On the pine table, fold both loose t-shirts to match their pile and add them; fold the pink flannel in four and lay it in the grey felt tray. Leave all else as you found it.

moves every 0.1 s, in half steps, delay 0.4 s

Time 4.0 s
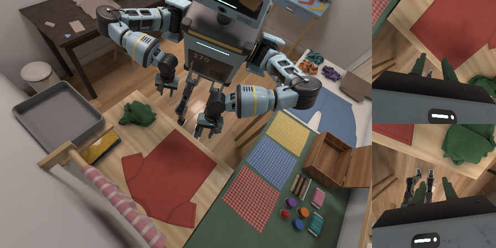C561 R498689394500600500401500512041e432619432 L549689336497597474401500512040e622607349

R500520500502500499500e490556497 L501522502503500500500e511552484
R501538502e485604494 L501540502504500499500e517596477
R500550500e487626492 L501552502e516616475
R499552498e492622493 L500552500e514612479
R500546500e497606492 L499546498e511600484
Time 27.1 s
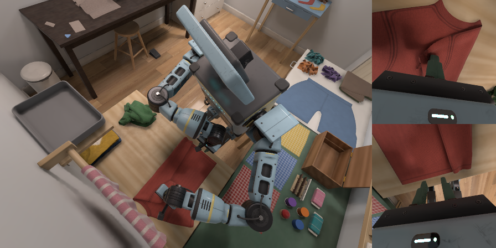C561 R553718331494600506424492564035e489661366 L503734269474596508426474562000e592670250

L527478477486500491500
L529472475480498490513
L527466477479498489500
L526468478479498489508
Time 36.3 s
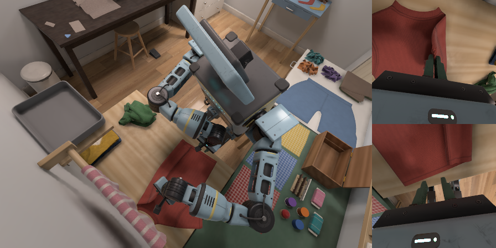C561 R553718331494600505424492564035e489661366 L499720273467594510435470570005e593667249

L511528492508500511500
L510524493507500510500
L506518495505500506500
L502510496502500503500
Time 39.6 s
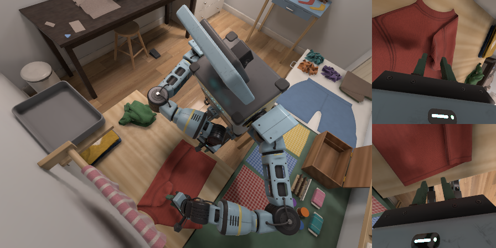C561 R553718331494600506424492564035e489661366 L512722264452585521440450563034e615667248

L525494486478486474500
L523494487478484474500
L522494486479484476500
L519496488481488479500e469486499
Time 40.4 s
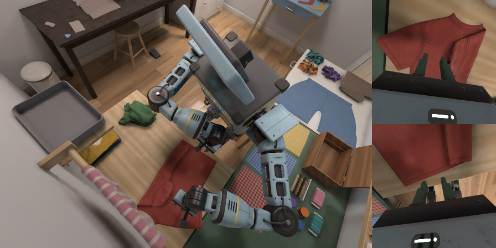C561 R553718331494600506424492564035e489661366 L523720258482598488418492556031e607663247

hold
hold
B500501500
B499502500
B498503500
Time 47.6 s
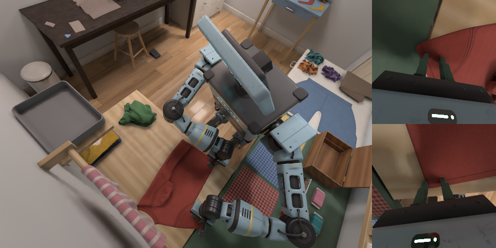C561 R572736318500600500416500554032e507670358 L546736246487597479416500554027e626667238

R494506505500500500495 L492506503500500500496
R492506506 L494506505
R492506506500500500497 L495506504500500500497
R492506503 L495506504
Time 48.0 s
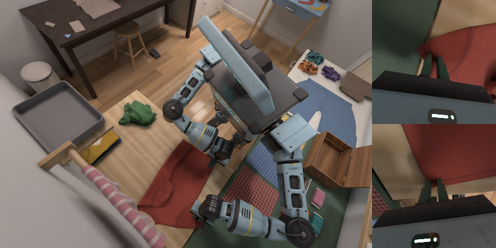C561 R572736318500600500416500554015e506670358 L545736246487597480416500554014e625668238

R494506502 L495506504502500499503
hold
L498506501500500500497
hold
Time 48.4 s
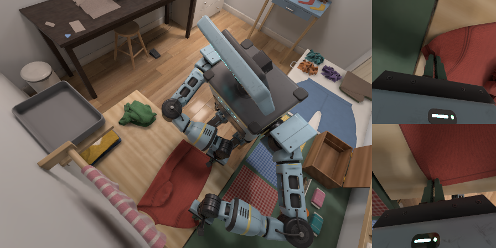C561 R570736319500600500416500554005e505670359 L544736247487597479416500554005e623668238

R496506501500500500495
L498506501
R497506502
R497506502
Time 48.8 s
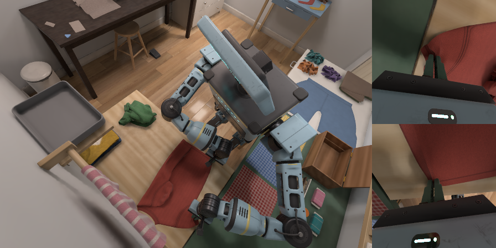C561 R570736319500600500416500554005e505670359 L543736247487597479416500554004e623668238

hold
hold
hold
hold
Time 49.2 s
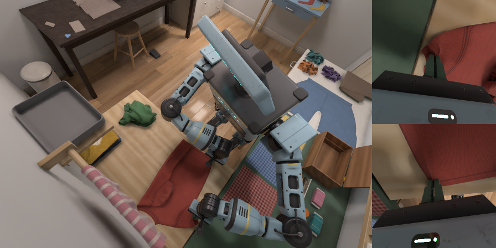C561 R570736319500600500416500554003e504670360 L543736247487597479416500554004e623668238

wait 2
R497500502 L495492504
R494492502 L492476506
R494482502 L488458507
R495476504 L487450510
R494476505 L484450512
R492478506 L482454513
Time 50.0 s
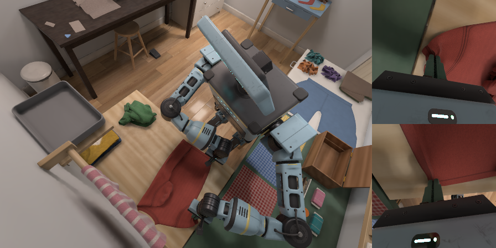C561 R569735320500600500416500554002e504670360 L542733248487597479416500554004e622668238

R490482507499500498500 L477456515499500498500
R490484507496500495500 L472460519496500495500e458482502
R488484507496500491500 L464464522492500493500
R484486509494500489500 L461468527488502491500
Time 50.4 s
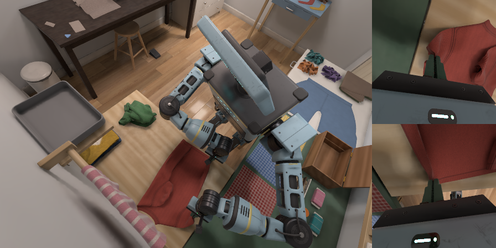C561 R568730321500600500416500554002e502667361 L539723250487597479416500554004e619664238

R482490513493500488500 L457474530486502491500
R484494512492500486500 L456482531484500489500
R483498511491500484500 L454492532486500488500
R483500511489500486500 L451500532486502488500
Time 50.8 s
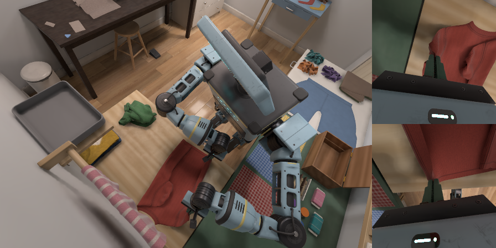C561 R565727322506600496416507554002e497666365 L532715254491596474416507554004e607661239

R482502513489500486500 L450504533484502489500e421490538
R482502513491500484500 L451504535484502489500e420476543
R481502512489500483500 L453504534484502489500e422466547
R483504511489500483500 L456506531483502488500e426468551
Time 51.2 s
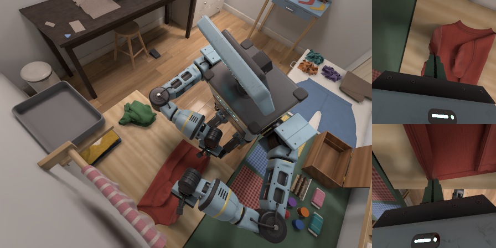C561 R561726325516598490417519553002e489669374 L522713261499593464418520553004e590660244

R484506512489500483500 L461514527486502488500e433476554
R484506509489500486500 L464518525487502490500e440482556
R487510510489500486500 L467526523487502490500e447500556
R489514508491500484500 L469532521487502490500e451516555
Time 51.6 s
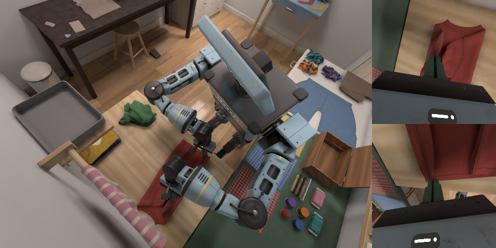C561 R557727327528594482421533551002e483673386 L511714268507588453421533551003e573655254

R490516507492500486500 L475534519489502488500
R492512503492500486500 L479528516490502490500
R496510501492500489500 L483524511492502493500
R498510501492500489500 L489524508492502493500
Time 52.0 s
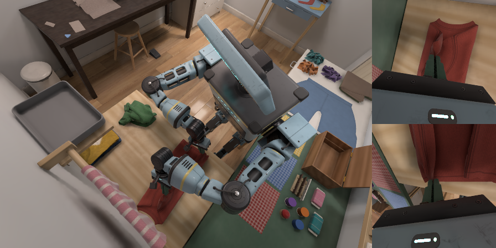C561 R554729329538589475425546548002e479677398 L504719272514582445425545548003e561654266

R498510501492500489500 L490520507492502493500
R498510501494500489500 L492518506495502494500
R498508501496500491500 L495516504496502495500
R500504500495500494500 L497512502498500497500
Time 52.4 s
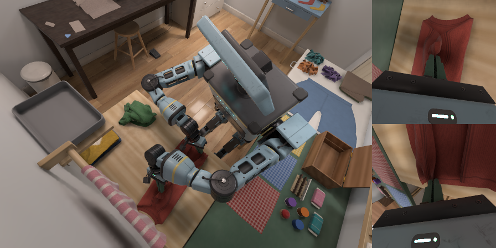C561 R553731330546584470429555545002e478681405 L500725275518577439428553546003e554658275

R500502500 L498506501
L498502501499500498500
hold
hold
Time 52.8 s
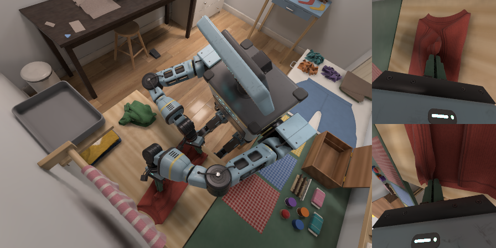C561 R553733330552579467433561543002e478684410 L499728276521575437431557545003e552661279

hold
R503498498500500500510 L503500498500500500510
R505498496500500500515 L505498496500500500513
R506496495 L506496495
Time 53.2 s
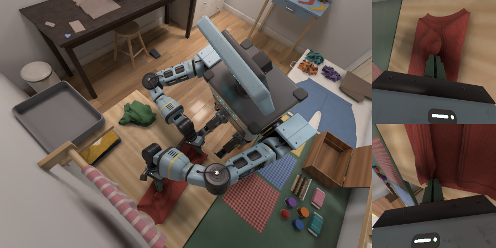C561 R553733330552579467433561542002e478684410 L498728276521574436431558544003e552661280

R506496495502500499508 L506496495500500500508
R508494494 L506494495
R508494494500500500509 L506494495500500500508
R508492497 L506494495
R504492499 L503492498
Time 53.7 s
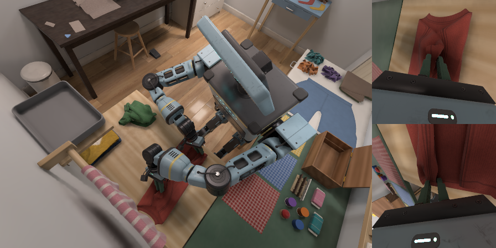C561 R554732329552579467433561542024e479684408 L500728275521574436431558544023e553661278

R497490502501500502500 L498490507500500503500
R490490507504500505500 L492486513501500504500
R481488512506500508500 L487484520503502508500
R477486515506500511500 L485480524506502511500
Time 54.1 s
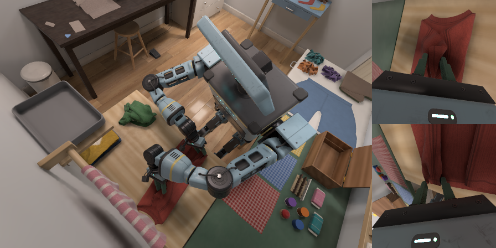C561 R556731328552579467433562542035e479684407 L501727274521574436431557544032e553659277

R473482518507500512500 L487480522505502514500
R472482519510500513500 L492480519505502514500
R466480521512500516500 L499480516510500513500
R459476522512500519500 L507480512516498511500
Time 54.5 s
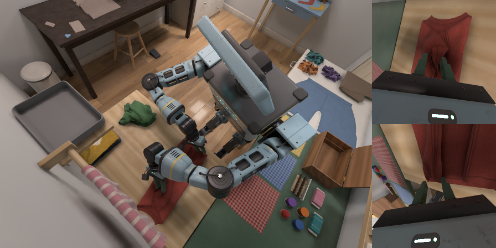C561 R553728330548582469431557544034e477680407 L499724277517576437429554546032e553657277

R451472522513500520500 L512480513521496511500
R444468522514500522500 L517478515524496515500
R438466524515500523500 L518478517525496513500
R437468523518500524497e490440500 L518480517525496513500
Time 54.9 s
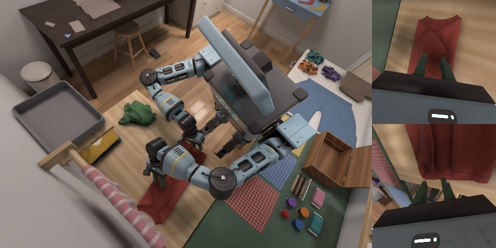C561 R546724334539589475425546548034e475672407 L498719281509581442424544549032e556654273

R439470522517500522500 L515482516525496513500
R445472520514500522500 L514484515522496513500
R454476515511500517500 L512486513517498509500
R466482511510500513500 L510490510513498508500
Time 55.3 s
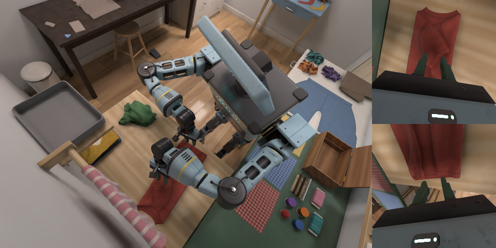C561 R533717339523596484419528552034e472661408 L501715285502590457419526553032e563652263

R482490506 L504494505508498504500
hold
L500500500
hold
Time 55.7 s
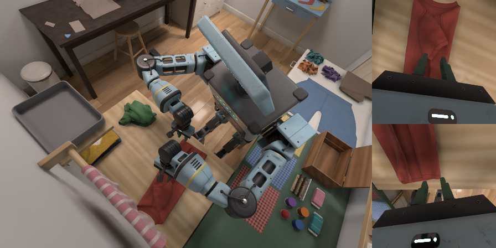C561 R522712343510599493416512554032e472653409 L504711288494596471417511554032e569653258

R500500500 B500500501
B503497509
B508491524
B514484541
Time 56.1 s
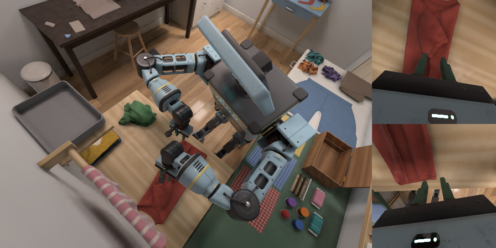C561 R521711343508600495416509554031e472653409 L504711289493596473416509554032e569653257

R496502501500500500500 B519479554
B522476563
B523475568
B523476567
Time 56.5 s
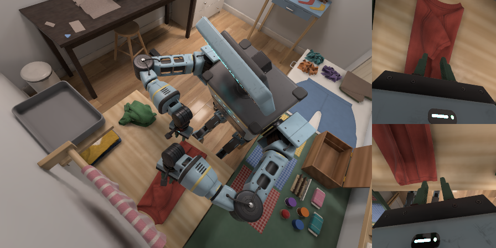C561 R520711339508600496413509548032e466652401 L507711283495596473413509548032e573653256

B521478560
B517482550
B512487536
B506493519
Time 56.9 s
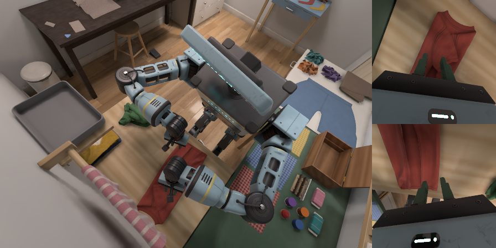C561 R515711326509600497405509530032e451652376 L513711269500596472405509530032e584653255

hold
hold
hold
hold
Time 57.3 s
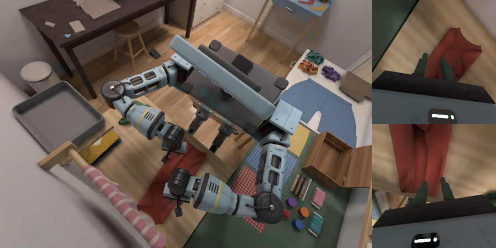C561 R514711318509600499402509519031e444652361 L518711261503596473402509519032e590653256

R498500497500502500500 L499500498500498500500
R493502490502514496500 L499502498505492504500
R487502482502528493500 L500502497509484506500
R480504477504534492500 L499504496510480507500
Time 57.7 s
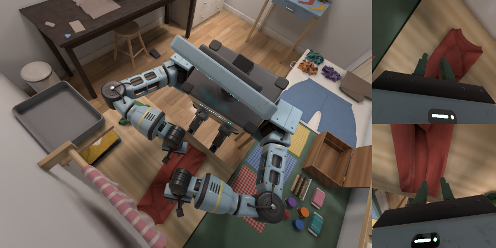C561 R514711318509600498402509519031e444652361 L519711261503596473402509519032e590653256

R480504477504536492500 L499504496510478507500
R480504477504538492500 L501504494512478509500
R482502476504538492500 L499502496512478509500
R482502476504538492500 L500504497512478509500
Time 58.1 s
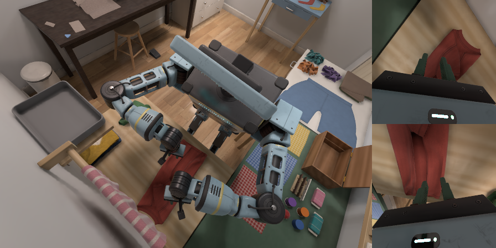C561 R511711315512599498407512535032e443654363 L519711261502597478401504510032e592654255

R480504477504536492500 L500504497512478509500
R480504477504536492500 L499504496510478507500
R482504476502538493500 L498504494512478506500
R482502476501538492500e496498508 L499504496513478508500
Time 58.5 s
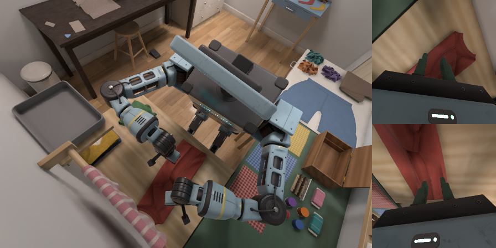C561 R507712310518598497422516561032e442656365 L519712260499599486400498493032e594656255

R481502475503536490500 L499504496512478509500
R479502476504536492500 L499504496512478509500
R480504477504538492500 L499502496512478509500
R482504476504538492500 L501504494510480507500
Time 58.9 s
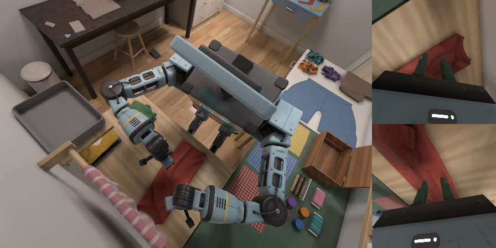C561 R503713305523597494443518580032e441657367 L518713259495600495403494476032e597659254

R481504475504536492500 L499504496510480507500
R479504473504536492500 L498504494512478509500
R481504475502538493500 L499504496512478509500
R481504475502538493500 L499504496512478509500
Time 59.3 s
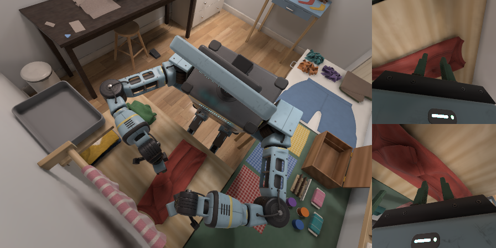C561 R499713299527596491469518593032e440658368 L518713258489599502409491460032e601661253

R478504474503536490500 L498504494512478509500
R477506473503536490500 L498506494513478508500
R471508472504538492500 L497508492513476508500
R470506470504538492500 L494506495510476507500
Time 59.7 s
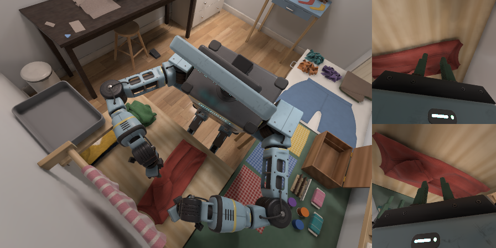C561 R495714294529595485497516599032e440660369 L518714257482598508417489445032e604664253

R466504468504540492500 L494508495510478507500
R462508466503540490500 L491508494512478509500
R459510466503540490500 L488510491512478509500
R457514467502536493500e504500495 L488514491510480507500
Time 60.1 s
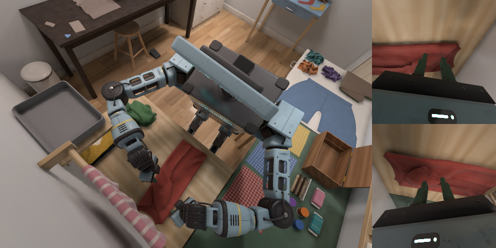C561 R492716288530593481523512596032e441662368 L518715255474596513429490430032e608667253

R457514467502528493500e506500488 L484514492508484504500
R465516464504516495500 L480518490507490500500
R471520462505508494500 L476522488509496496500
R484528459506502495500 L470528487509500496500
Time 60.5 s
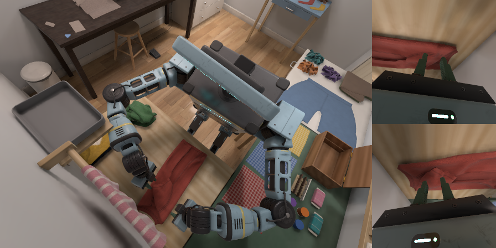C561 R487718280529592475549508587032e442663366 L517717253465593516442492419032e611670253

R493532458508500497500 L471534485506500495500
R497532460506498498500 L469534486505500496500
R498534464505500496500 L468532487505500496500
R497528470 L470528490503500498500
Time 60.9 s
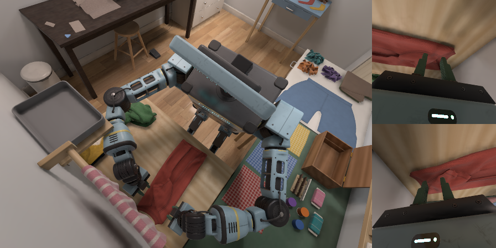C561 R480722272532592477555502583031e446665360 L512722251466592520445498416032e606672255

R497520477502500499500 L477522493502500499500
R500510487 L489512496502500499500
R502504496
hold
